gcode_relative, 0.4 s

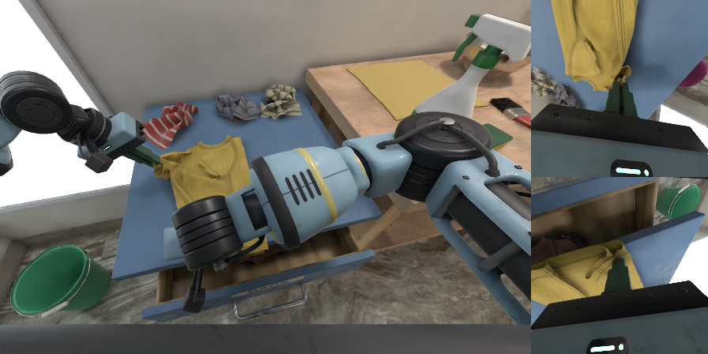R 364 141 141, 26 34 -90, -27 92 27, 0. L 536 264 212, 29 -32 -90, -23 89 -39, 4. Base. Head 0 52. Camera 207 0 569, 62 0 -79, 0 -100 0

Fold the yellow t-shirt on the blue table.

T1 G91 G1 X-5.0 Y-3.1 Z0.1
T2 G91 G1 X-0.3 Y-2.3 Z1.0 A0.8 B0.0 C0.0 S6.0
